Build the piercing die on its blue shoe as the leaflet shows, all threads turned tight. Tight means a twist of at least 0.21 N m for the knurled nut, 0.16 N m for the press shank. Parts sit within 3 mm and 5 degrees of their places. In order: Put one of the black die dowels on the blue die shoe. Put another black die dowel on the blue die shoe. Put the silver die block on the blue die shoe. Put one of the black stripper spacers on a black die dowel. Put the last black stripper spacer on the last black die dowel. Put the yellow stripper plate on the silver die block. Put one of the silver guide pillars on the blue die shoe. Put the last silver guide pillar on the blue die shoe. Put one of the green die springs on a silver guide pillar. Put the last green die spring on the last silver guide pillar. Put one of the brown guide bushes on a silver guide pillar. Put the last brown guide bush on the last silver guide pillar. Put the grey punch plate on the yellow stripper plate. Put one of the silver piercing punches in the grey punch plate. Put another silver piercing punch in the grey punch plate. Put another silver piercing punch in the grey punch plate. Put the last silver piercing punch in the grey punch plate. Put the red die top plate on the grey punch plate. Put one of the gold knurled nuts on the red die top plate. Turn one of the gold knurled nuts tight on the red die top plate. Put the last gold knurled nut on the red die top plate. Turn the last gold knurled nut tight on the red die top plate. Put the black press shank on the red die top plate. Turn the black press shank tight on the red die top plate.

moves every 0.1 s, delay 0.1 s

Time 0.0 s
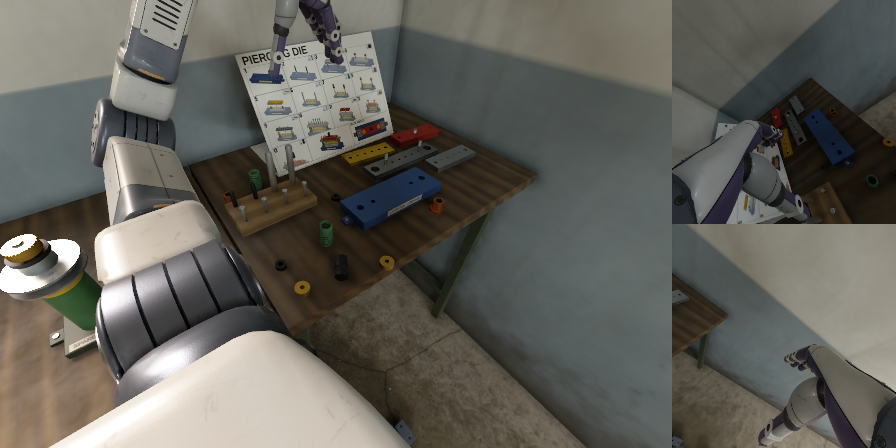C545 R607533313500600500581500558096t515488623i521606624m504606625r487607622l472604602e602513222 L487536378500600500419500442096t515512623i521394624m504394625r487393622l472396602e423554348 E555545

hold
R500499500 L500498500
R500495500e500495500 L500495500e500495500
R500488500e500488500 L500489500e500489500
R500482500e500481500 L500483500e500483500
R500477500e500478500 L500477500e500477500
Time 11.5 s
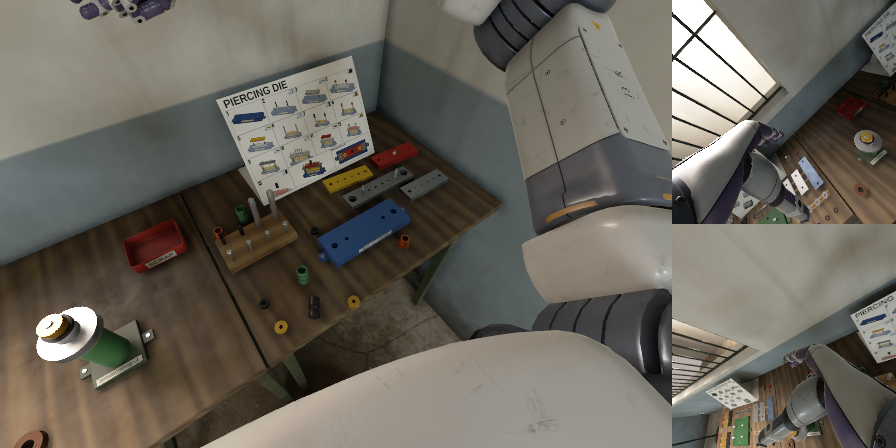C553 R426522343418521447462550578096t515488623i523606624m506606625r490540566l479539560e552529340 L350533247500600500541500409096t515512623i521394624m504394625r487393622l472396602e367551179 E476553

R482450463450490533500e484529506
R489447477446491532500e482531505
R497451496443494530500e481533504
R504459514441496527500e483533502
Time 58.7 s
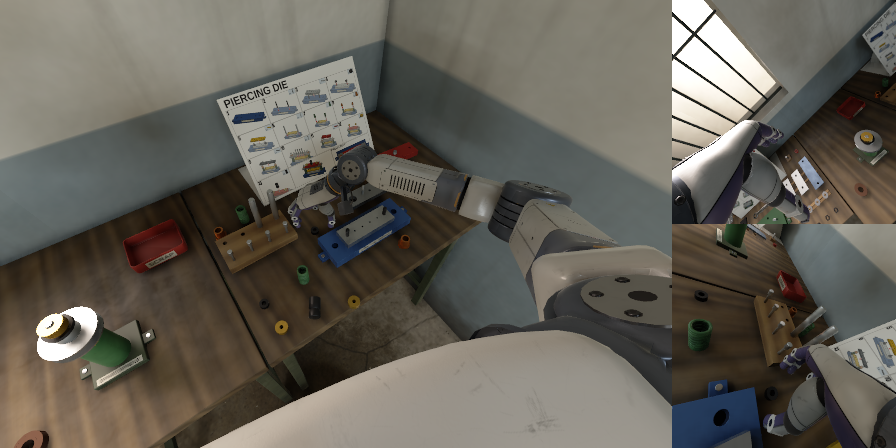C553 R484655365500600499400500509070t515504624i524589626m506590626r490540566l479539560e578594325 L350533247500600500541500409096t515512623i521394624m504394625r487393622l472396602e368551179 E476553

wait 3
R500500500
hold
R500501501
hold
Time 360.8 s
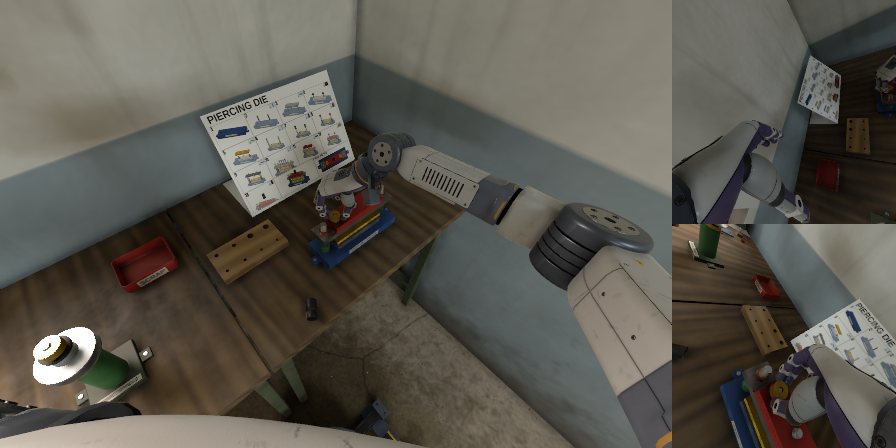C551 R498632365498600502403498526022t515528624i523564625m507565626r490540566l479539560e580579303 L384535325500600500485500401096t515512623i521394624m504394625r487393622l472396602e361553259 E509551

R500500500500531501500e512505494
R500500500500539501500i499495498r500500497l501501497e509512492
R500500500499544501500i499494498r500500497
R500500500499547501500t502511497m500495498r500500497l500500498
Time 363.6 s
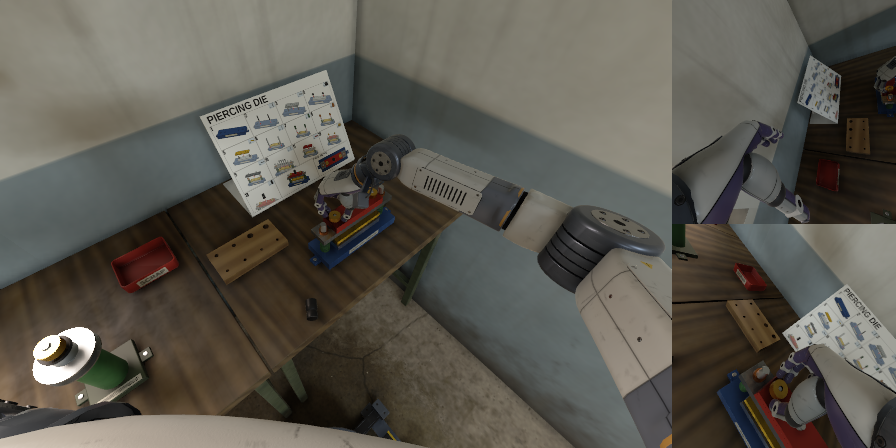C551 R498632365499600502407498536031t515524624i524570626m507570625r490540565l479539559e582579303 L384535325500600500485500401096t515512623i521394624m504394625r487393622l472396602e361553259 E509551

R499501500500489500500
R500500500500497500500
hold
hold
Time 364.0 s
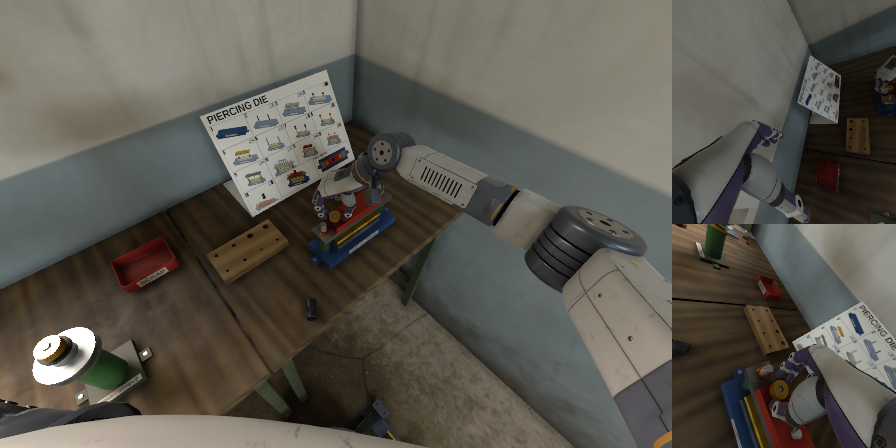C551 R498632365499600502402498521031t515524624i524570626m507570625r490540566l479539560e579580303 L384535325500600500485500401096t515512623i521394624m504394625r487393622l472396602e361553259 E509551

R500500500500501500500t500505500i500494500m500495500
hold
R500500500500502500500t500505500i500494500m500495500
Rt499500500i500494500m500495500
R501500500500502500500t500501500i500498500m500499500
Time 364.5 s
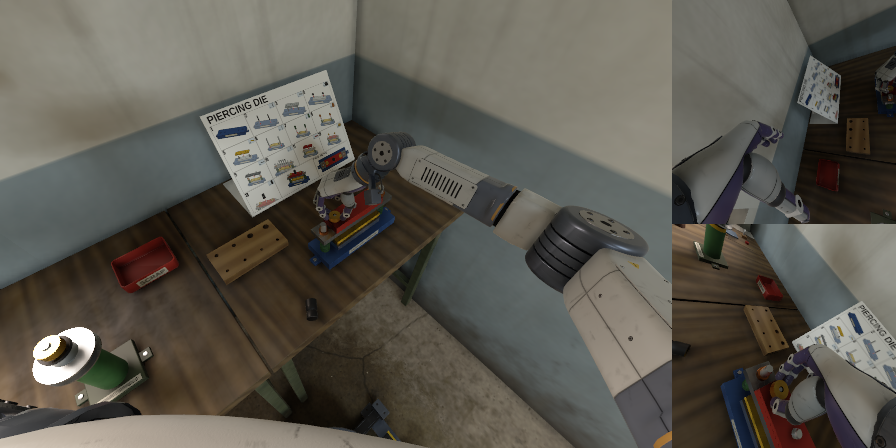C551 R498632365498600502402498522023t515527625i524565626m507566626r490540566l479539560e579580303 L384535325500600500485500401096t515512623i521394624m504394625r487393622l472396602e361553259 E509551

R501500500500503500500t501507498i499497498m500498498r500500499l500500499
R501500500500511500500t502513497i499495498m499496498r500500497l500500498
R501500500500520501500t502516495i499492497m499493497l501500497
R500500500500531501500t502514496r500500497
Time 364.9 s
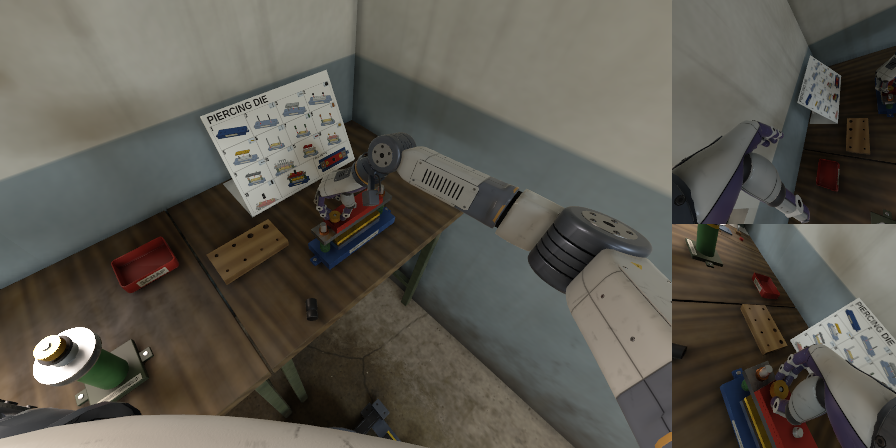C551 R498632365499600502404498528021t515529624i524564625m506565625r490540565l479539559e581580303 L384535325500600500485500401096t515512623i521394624m504394625r487393622l472396602e361553259 E509551

R500500500499538501500i498491497r500500497l501500497
R500499500499543501500r500500497
R500499500499545501500r500500497l500500498
R500500500500548501500r500500497l500500498
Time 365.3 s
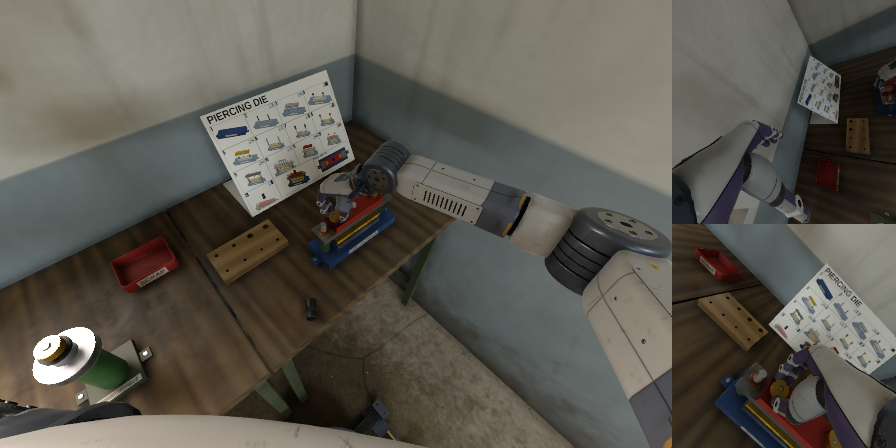C551 R498632365499600502427498568019t515530624i524564625m506564625r491540561l480539555e585579302 L384535325500600500485500401096t515512623i521394624m504394625r487393622l472396602e361553259 E509551

R500500500500552501500
R500499500500555501500r500501498l500501498
R500499501499549501500
R500499501499539501500
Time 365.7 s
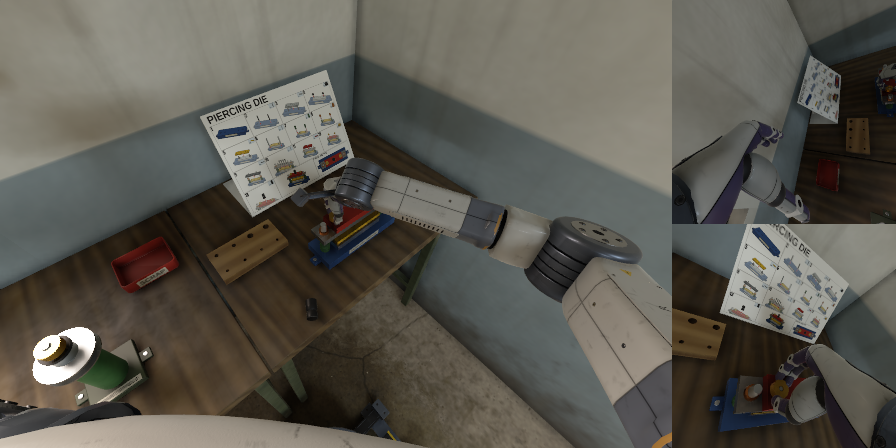C551 R498632365498600502484498599019t515530624i524565625m506564625r491540558l479539553e578584302 L384535325500600500485500401096t515512623i521394624m504394625r487393622l472396602e361553259 E509551

R500499500500523500500r499501499l500501499
R500499500500510500500
hold
Rr500502499l500501499
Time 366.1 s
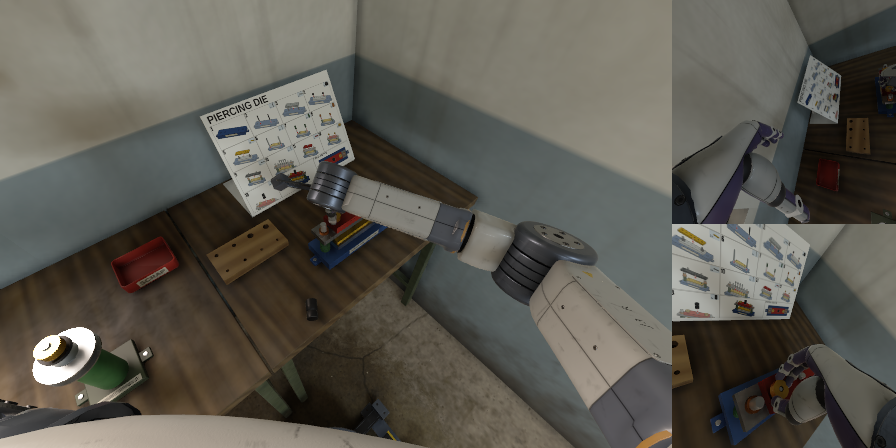C551 R498632365498600502521498598019t515529624i524564625m506563625r490541557l479541552e569587303 L384535325500600500485500401096t515512623i521394624m504394625r487393622l472396602e361553259 E509551

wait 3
R501498500
hold
hold
R500498500500497500500t501508498i499495499m500498499
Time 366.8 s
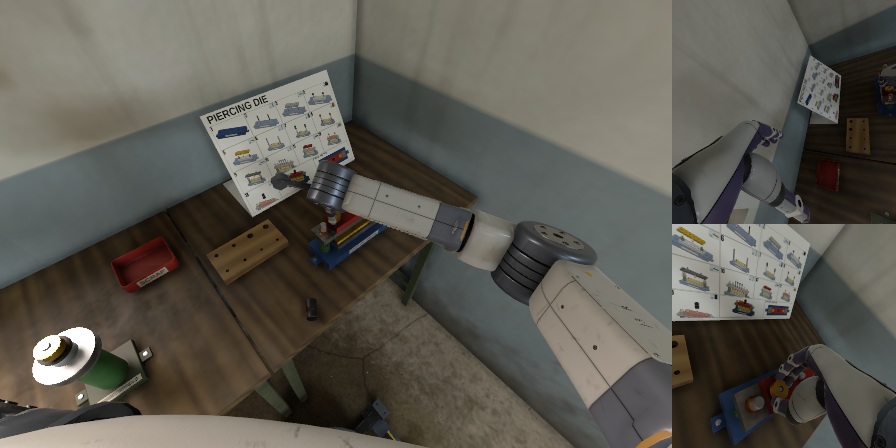C551 R498632365498600502520499598019t515529624i524564625m506563625r490543556l478542551e569587303 L384535325500600500485500401096t515512623i521394624m504394625r487393622l472396602e361553259 E509551

R500497500501492500500t500501500i500499500m500499500
R500497500501482500500t500498500i500502500m500502500
R500497499501473499500t500496500i500504500m500504500e523492498
R501498499500461499500i500504500m500504500
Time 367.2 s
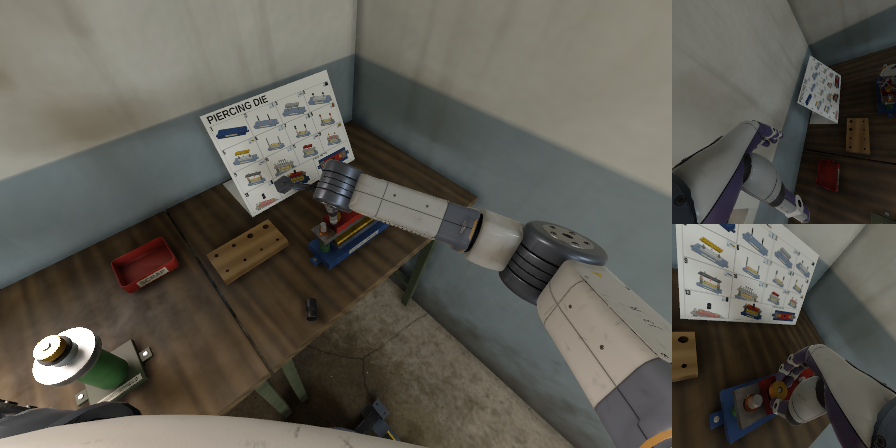C551 R498631365498600503505498600024t515527624i524565625m506565625r490543556l478542551e572586302 L384535325500600500485500401096t515512623i521394624m504394625r487393622l472396602e361553259 E509551

R500499499500453499500i500503500m500503500
R501500500500450499500t500499500i500502500m500502500r500500503l500499503e527486497
R500501500501451500500t500499500m500502500r500499504e520479501
R500500501501453500500r500498507l501498506
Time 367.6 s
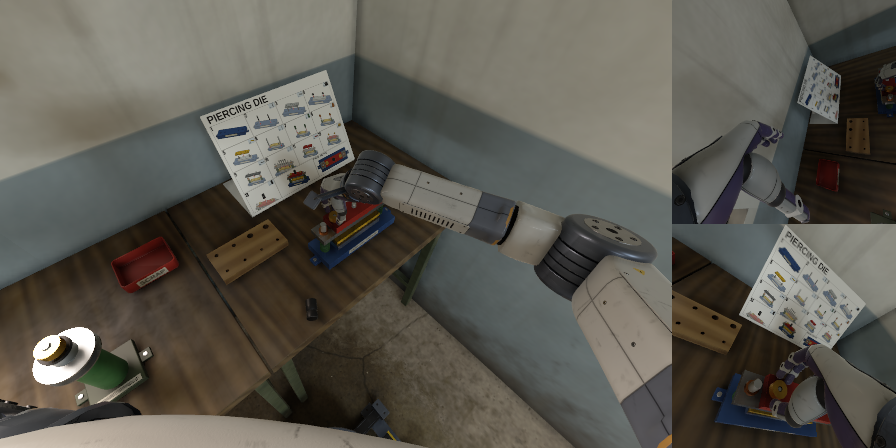C551 R498631365499600502448498585030t515524624i524570626m506569625r490543558l478541552e582582302 L384535325500600500485500401096t515512623i521394624m504394625r487393622l472396602e361553259 E509551

R500500500501456500500m501501500l500499504
R500501500500459500500r500501503l500500503
R500502500500463500500r500500502l500500502
R500503500500468500500r500500502
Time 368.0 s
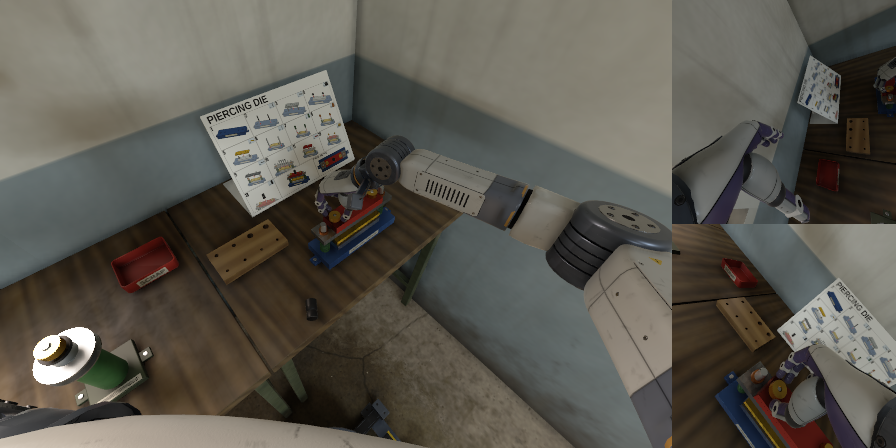C551 R498631365499600502410498543031t515524624i524570626m506570625r490542564l478540557e584577303 L384535325500600500485500401096t515512623i521394624m504394625r487393622l472396602e361553259 E509551

R500502500500480500500
Rr500499501l501500501
R500500500r500499501
Rl500499501
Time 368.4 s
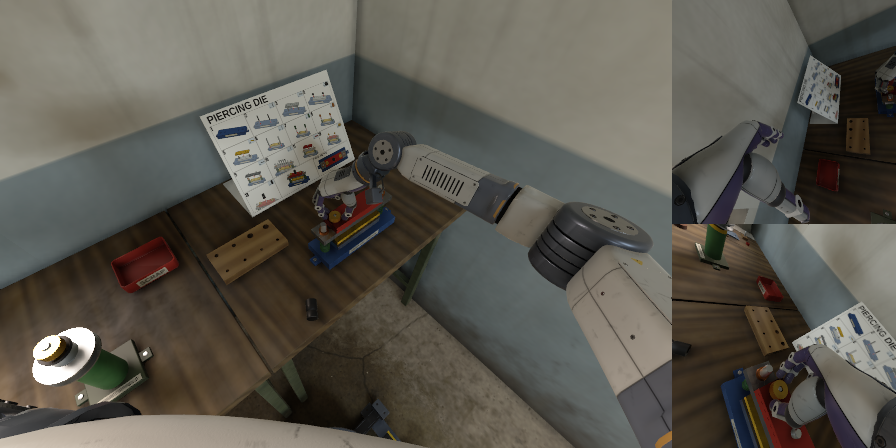C551 R498632365498600502402498521031t515524624i524570626m507570625r490541566l479540559e580578304 L384535325500600500485500401096t515512623i521394624m504394625r487393622l472396602e361553259 E509551

hold
hold
hold
R500501500
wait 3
Rt500505500i500494500m500496500
R500500500500501500500
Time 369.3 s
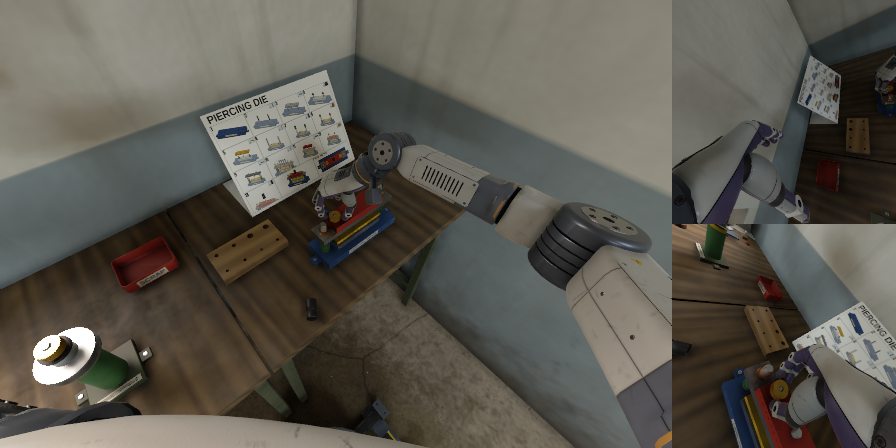C551 R498632365498600502402498521031t515524624i524570626m507570625r490540566l478539560e579579304 L384535325500600500485500401096t515512623i521394624m504394625r487393622l472396602e361553259 E509551

Rt500505500i500494500m500496501
R500500500500502500500t500504500i500499500m500496501
R500500500500502500500t500499500m500495500
R500500500500504500500t500502499i499496499m500498499
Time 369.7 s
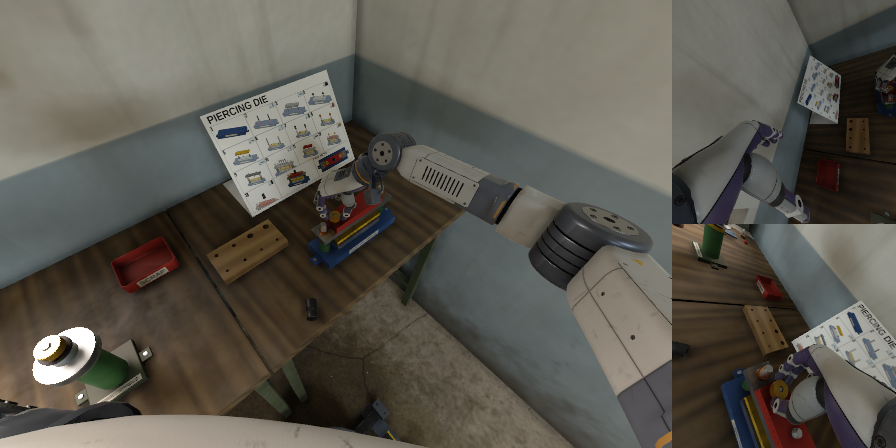C551 R498632365498600502403498523022t515528625i524565626m507565626r490540566l478539560e580579304 L384535325500600500485500401096t515512623i521394624m504394625r487393622l472396602e361553259 E509551

R500501500500511500500t501508498i499494498m500497498r500500499l501501499
R500501500500520501500t501510498r500500497l501501497
R500500499500531501500t502511498i499495499m499497499e513506493
R501500499500539501500i499494499m499496499r500500497l501500497e510512492
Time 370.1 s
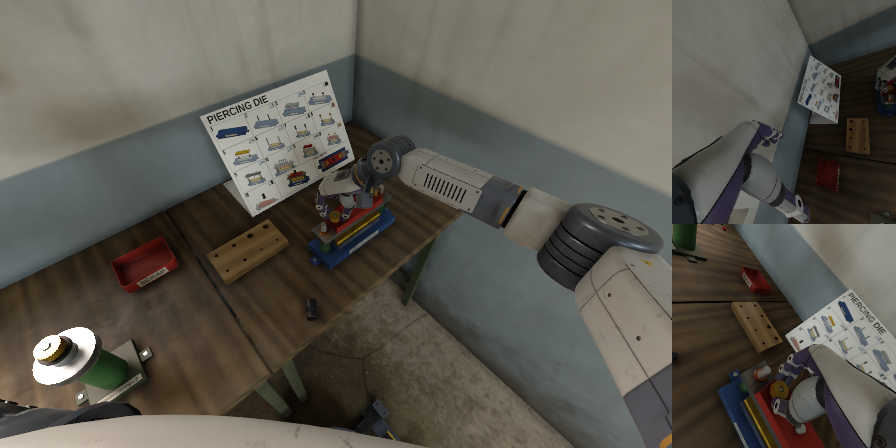C551 R498632365498600502408498540021t514528624i524564625m507564625r490540564l479540558e582578303 L384535325500600500485500401096t515512623i521394624m504394625r487393622l472396602e361553259 E509551

R500500500499544501500t503511497m500495498r500500497
R500500500499547501500t503511497i499492498m500494498r500500497l500500498
R499500500499549501500t503512496i498491497m500494497r500500497l500500498
R499500500499552501500t502513496i498490497m500494497r500500497l500500498
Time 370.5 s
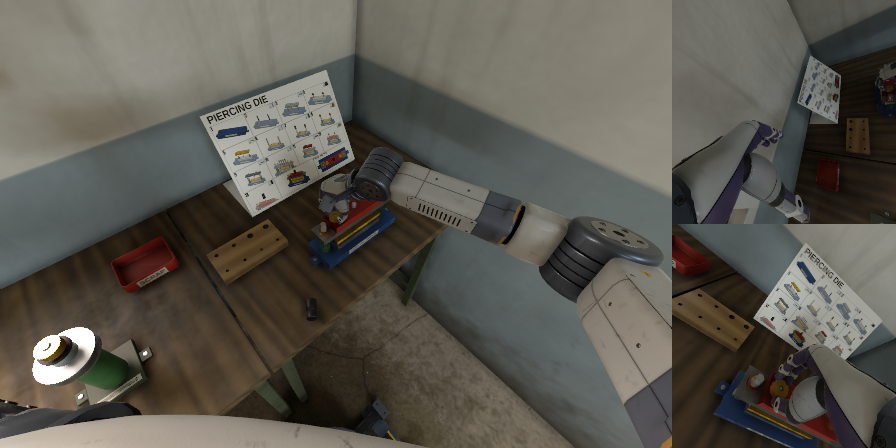C551 R498632365498600502445498584020t514530624i524564626m506564625r491540561l479540555e584582301 L384535325500600500485500401096t515512623i521394624m504394625r487393622l472396602e361553259 E509551

R499500500499554501500l500501498
R500499500500548501500i499491497m500495498r500501498l500501498
R500499500500538500500e470506504
R500499500500522500500
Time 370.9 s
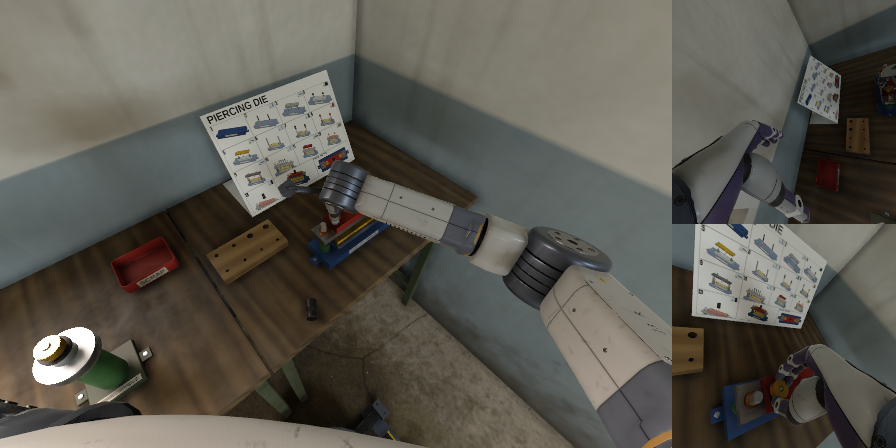C551 R498632365497600503508498600019t514529624i524564625m506564625r491540558l479541552e574588301 L384535325500600500485500401096t515512623i521394624m504394625r487393622l472396602e361553259 E509551

Rt503512497i498493498m500496499r499501499l500501499
Rt503509498i498494499
Rr499501499
Rt503510498r500502499
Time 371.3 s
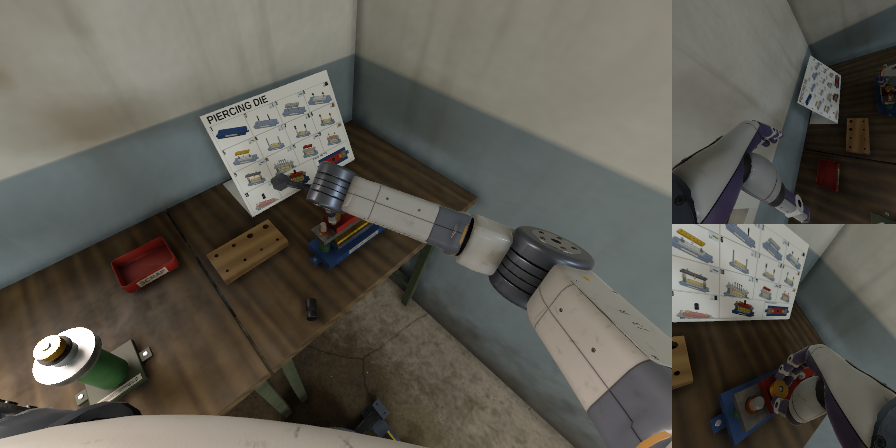C551 R498632365498600503521498598020t514529624i524564626m507564625r490541557l478542551e569589302 L384535325500600500485500401096t515512623i521394624m504394625r487393622l472396602e361553259 E509551

R500500500500498499500t501505499i500497499m500498499r500501500
R500499500500495499500t500501500i500500499m500501500r500499500
R500499500500487500500t500498500i500502500m500503500
R500498500500478500500t500496500i500504500m500504500r500499500
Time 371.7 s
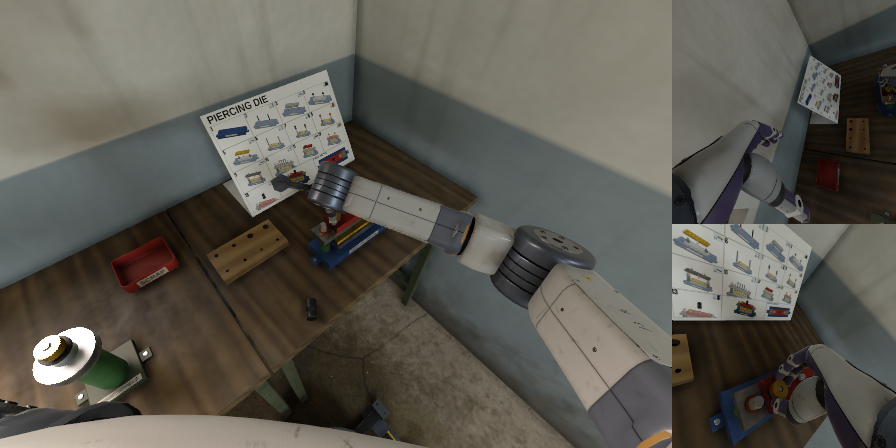C551 R498632365499600503516498599022t514528624i524565626m507565625r490542556l478542551e569588302 L384535325500600500485500401096t515512623i521394624m504394625r487393622l472396602e361553259 E509551

R500498500500467499500t500496500i500505500m500504500
R501499500500456499500i500505500m500503500r500500501l500499501e531487497
R501500500501450499500i500502500m500502500r500500502l500498504
R501500500501449500500r500499506l500499503
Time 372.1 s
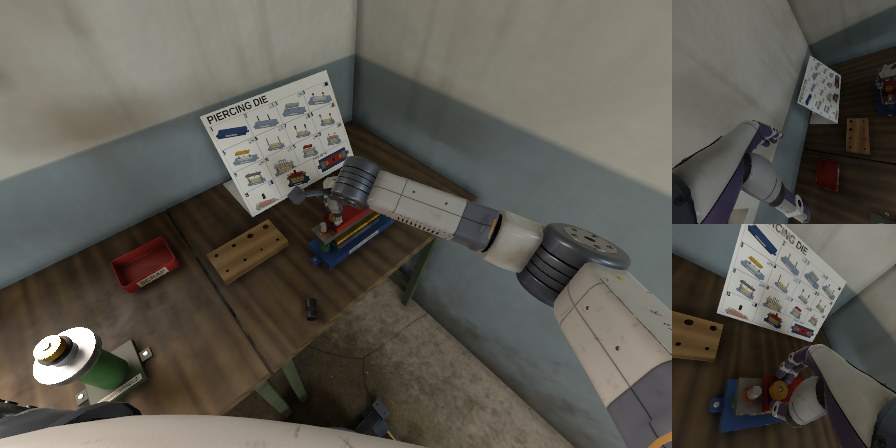C551 R498632365499600502470498595031t514524624i524570626m507569625r490541557l478541552e578586301 L384535325500600500485500401096t515512623i521394624m504394625r487393622l472396602e361553259 E509551

R500500499501451500500t501500500r500499504l501499505e515483502
R500500500500453500500
R500500501501455500500r500500502l501499504
R500501501500460500500l500500502
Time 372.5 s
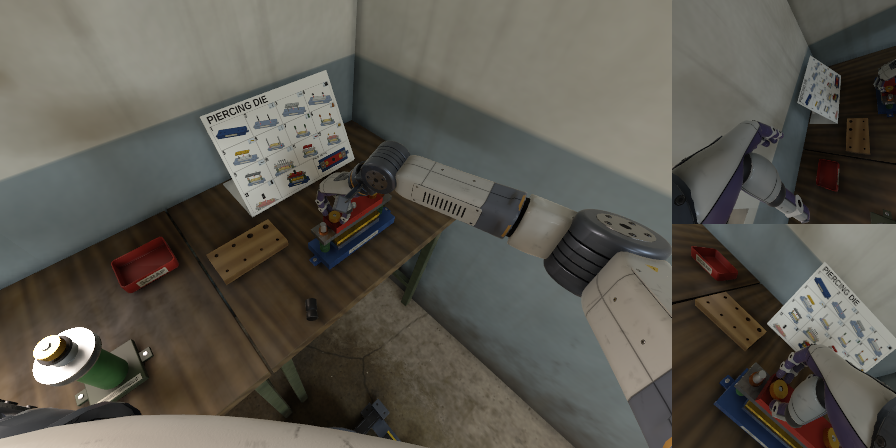C551 R498632365499600502419498558032t515524624i524570626m507570625r490540562l479539557e584579302 L384535325500600500485500401096t515512623i521394624m504394625r487393622l472396602e361553259 E509551

R500502500500466500500r500500502l500500502
R499502500500477500500r500500502
R500501500500488500500r500500502
Rr500500502
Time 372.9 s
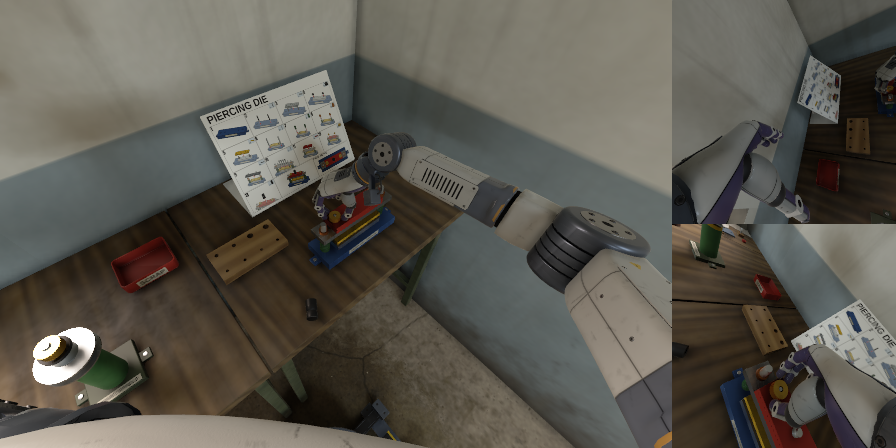C551 R498632365498600502402498522032t515524624i524570626m507570625r490540565l479539559e580580303 L384535325500600500485500401096t515512623i521394624m504394625r487393622l472396602e361553259 E509551

hold
hold
R499500500500501500500t500505500i500494500m500495500
R499500500500502500500
R500500500501502500500t500505500i500493500m500495500
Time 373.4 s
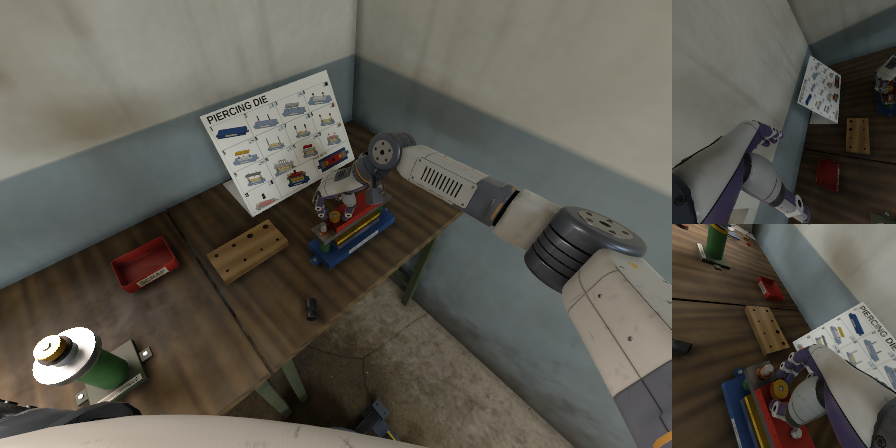C551 R498632365498600502402498521029t515525624i524569626m507569625r490540566l479539560e579580303 L384535325500600500485500401096t515512623i521394624m504394625r487393622l472396602e361553259 E509551

R500500500501502500500t500500499i500493500m500495500
R500501500500502500500i500498500m500495500
R501501500499504500500t500505499i499497499m500499499
R501501500500511500500t501512498i499495498m499498498r500501498l500500498e508495499
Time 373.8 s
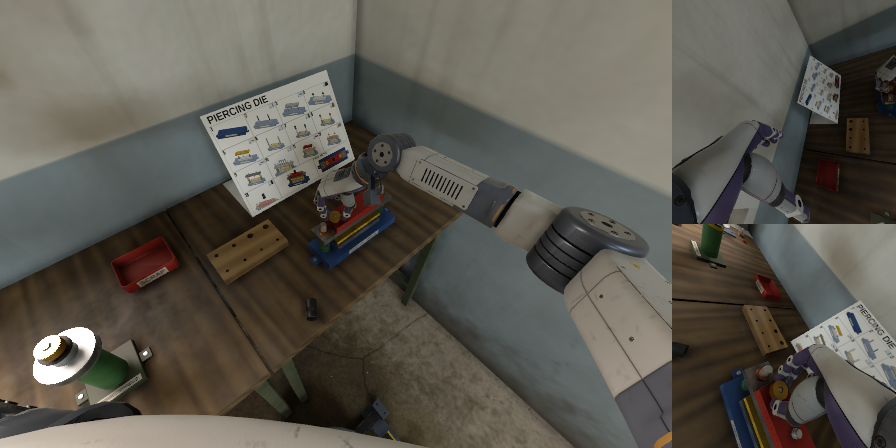C551 R498632365498600503403498523023t515526624i524563626m507563626r490540566l479539560e579580303 L384535325500600500485500401096t515512623i521394624m504394625r487393622l472396602e361553259 E509551

R501500499500520500500t502517496i499493497m499496497r500500497l501500497
R501500500500530501500i498492497m500494498r500500497e514499496
R500500500499538501500i498491497m500494498r500500497l501501497
R500500500499543501500r500500497
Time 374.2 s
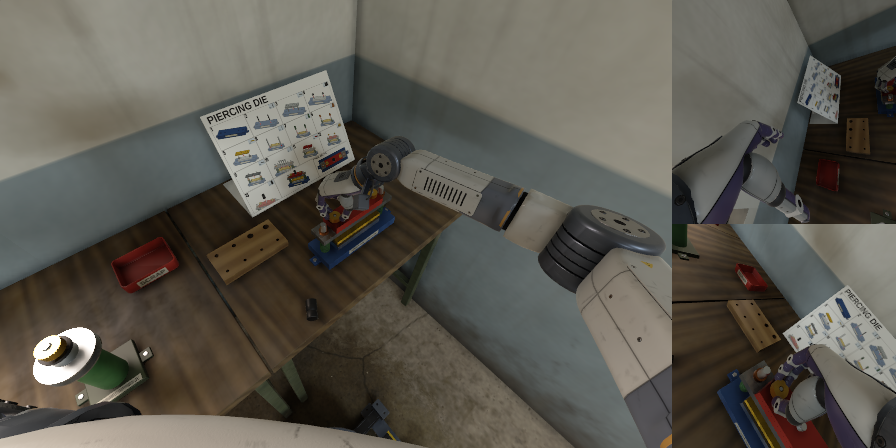C551 R498632365499600502411498545020t514529624i524563626m506564625r490540563l479539557e583579302 L384535325500600500485500401096t515512623i521394624m504394625r487393622l472396602e361553259 E509551

R500500500499546501500r500500497l500500498
R500500500500548502500r500500497l500500498
R500500500500552501500
R500500500499554501500t503513497r500501497l500501498
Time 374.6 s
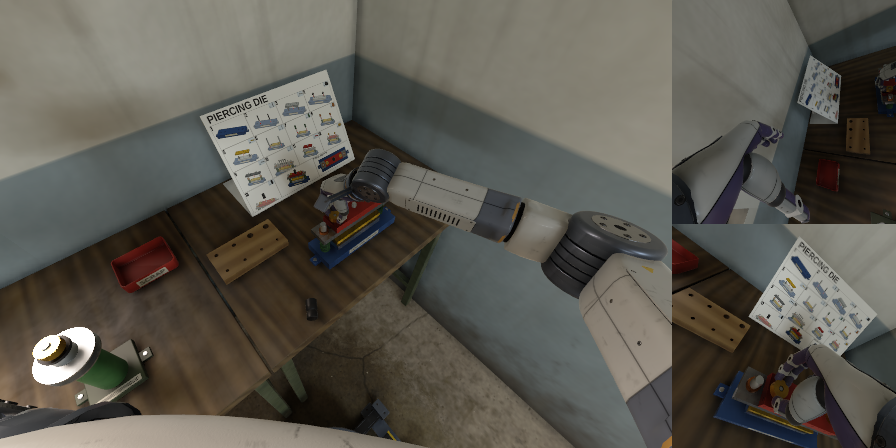C551 R498632365499600502451498587019t514529624i524564626m506564625r490540560l479540554e583581301 L384534325500600500485500401096t515512623i521394624m504394625r487393622l472396602e361553259 E509551

R500500500499549501500
R500500500500540501500
R500499500500524500500i498490497r499501499l500501499
hold
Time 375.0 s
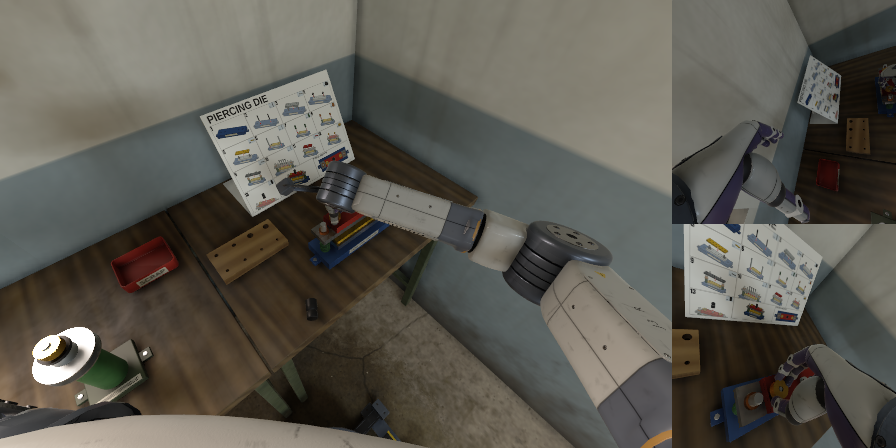C551 R498632365498600503512498599020t515529624i524563626m506563625r490541557l479541552e572587302 L384535325500600500485500401096t515512623i521394624m504394625r487393622l472396602e361553259 E509551

hold
Rt503514496r500501499
hold
hold
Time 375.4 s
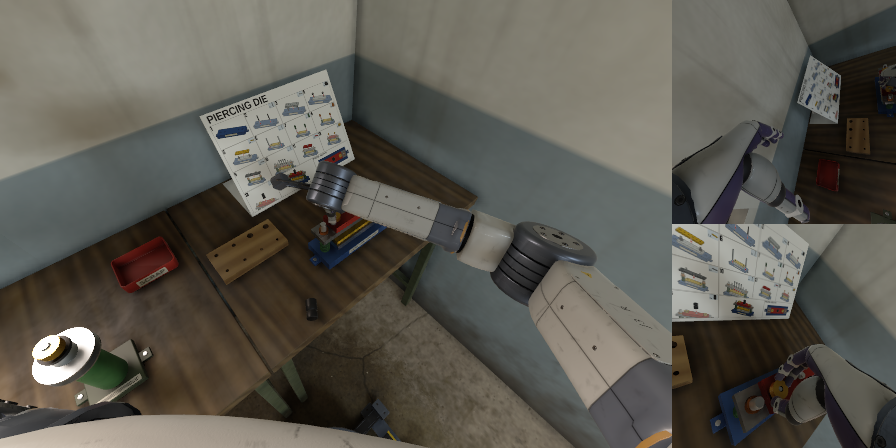C551 R498632365498600503521498598020t515529624i524563626m506563625r490542556l478542551e569587303 L384534325500600500485500401096t515512623i521394624m504394625r487393622l472396602e361553259 E509551

hold
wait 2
R500499500500496500500t501508498i499495499m500497499
R500498500500491500500t500501500i500499500m500499500
R500497499500482500500t500498500i500502500m500502500e516494499
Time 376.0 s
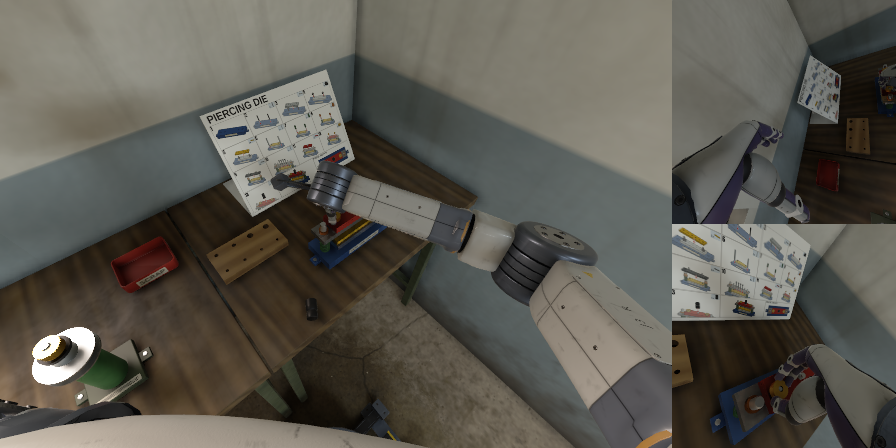C551 R498632365498600502518498598020t515528624i524564626m506563625r490542556l478542551e569587303 L384534325500600500485500401096t515512623i521394624m504394625r487393622l472396602e361553259 E509551

R500497499501473499500t500496500i500504500m500504500
R500498499501461499500t500495500i500506500m500506500r500499502l500499501
R500500500500453499500t500497500i500505499m500505500r500499504e531487496
R500500500500450499500i500502499l501498505
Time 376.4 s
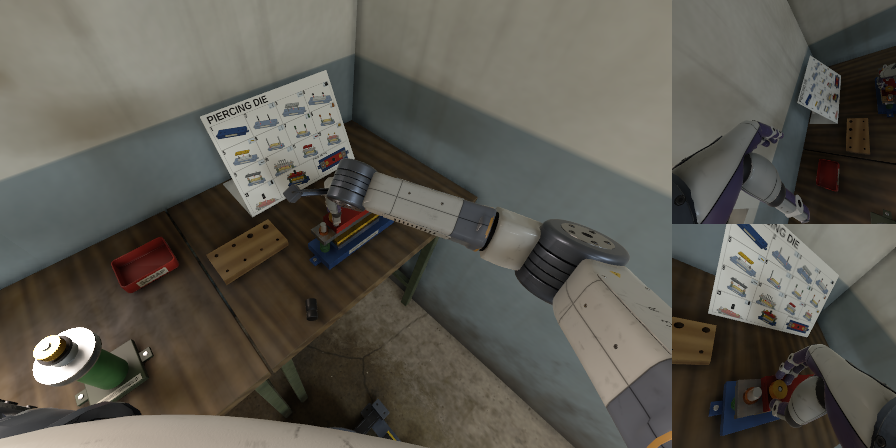C551 R498632365499600502478497598030t515524624i524569626m506569625r490542557l478541552e577585302 L384535325500600500485500401096t515512623i521394624m504394625r487393622l472396602e361553259 E509551

R501500501501451500500m500501500r500499506l500499504e520479501
R500500500501453500500l500499503
R501500501501456500500r500499505l500500502
R500501500500459500500r500500502
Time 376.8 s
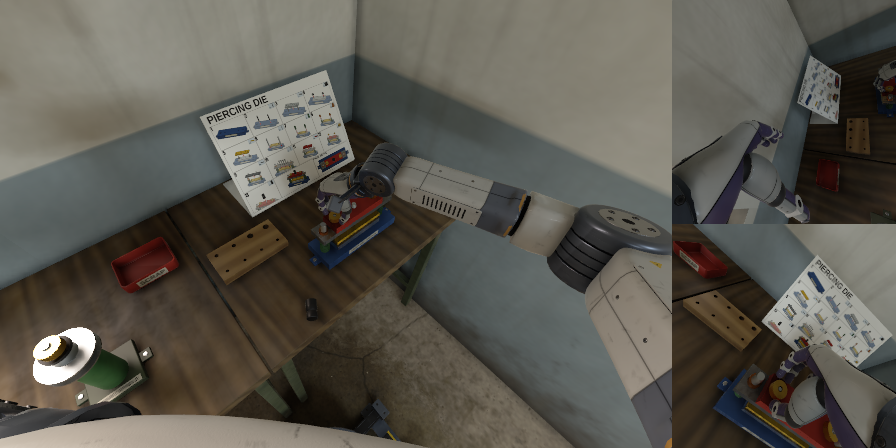C551 R498632365499600503424498565032t515523624i524570625m506570625r490540564l478539556e585578302 L384535325500600500485500401096t515512623i521394624m504394625r487393622l472396602e361553259 E509551

R500501501500463500500r500500502l501500502
R500502500500468500500
R500502500500480500500l500500502
hold
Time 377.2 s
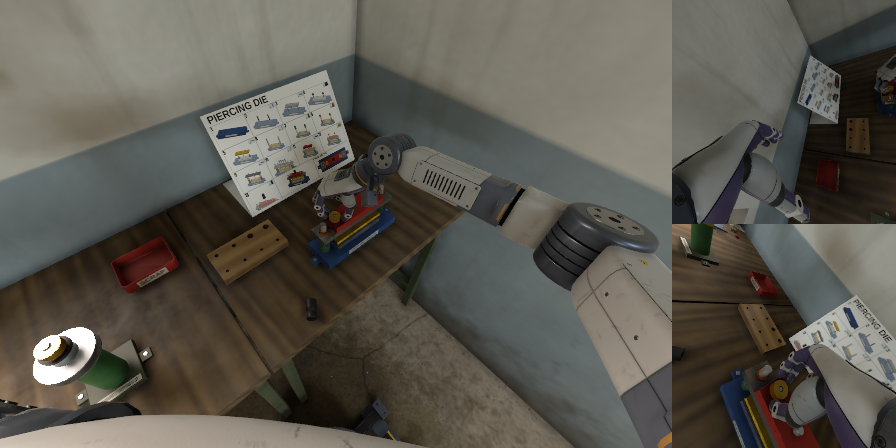C551 R498632365498600502403498525032t515523624i524570625m506570625r490540566l479539558e581578303 L384535325500600500485500401096t515512623i521394624m504394625r487393622l472396602e361553259 E509551

R500500500500498500500l500500501
hold
hold
hold
hold
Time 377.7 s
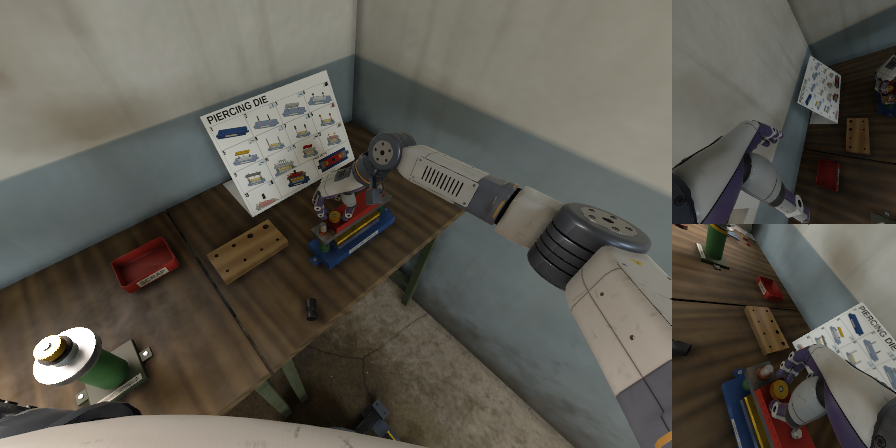C551 R498632365498600502402498521032t515523624i524570625m506570625r490540566l478539560e579579304 L384535325500600500485500401096t515512623i521394624m504394625r487393622l472396602e361553259 E509551

hold
R500501500
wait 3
R500500500500501500500t500505500i499496500m500496500
hold
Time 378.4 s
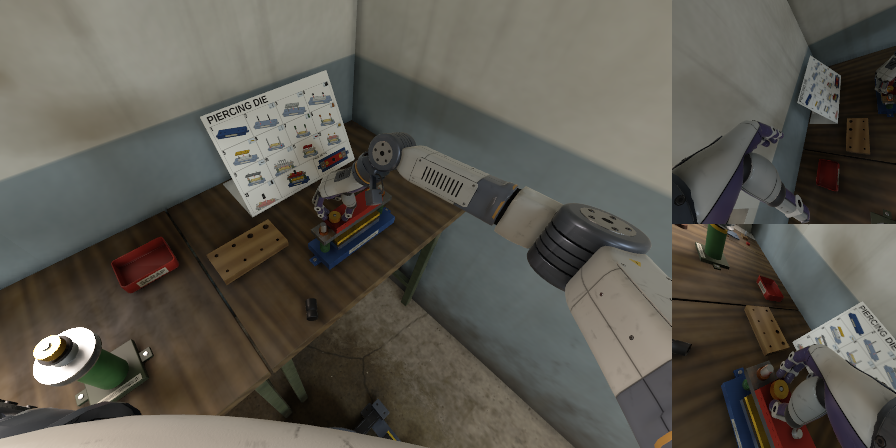C551 R498633365498600502402498521032t515523624i524570625m506570625r490540566l478539560e579579304 L384535325500600500485500401096t515512623i521394624m504394625r487393622l472396602e361553259 E509551

R500500500500502500500t500505500i500496500m500495500
Rt500499500i500496500m500495500
R500500500500502500500t500499500i500496500m500495500
R500500500500503500500i500496500m500501500
